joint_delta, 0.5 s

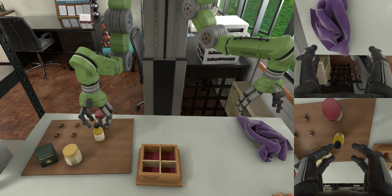R joints 10 26 -27 123 76 -165 -26, 474 -268 131, 6 -1 -100, -1 100 -1, 45, tips 19 -30 147, 18 31 146, -18 30 147, -18 -31 147. L joints 34 -39 80 63 49 -133 105, 364 384 133, 0 0 -100, 0 -100 0, 126, tips 18 74 147, 18 -74 147, -18 -74 147, -18 74 147. Torso joints 848. Base. Camera 977 -35 645, -79 -6 -61, -6 100 -2

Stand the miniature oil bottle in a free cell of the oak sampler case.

R526494499501497499474500t500501500i500500500m500501500r500500500 L499500500501499500500500 B500500500
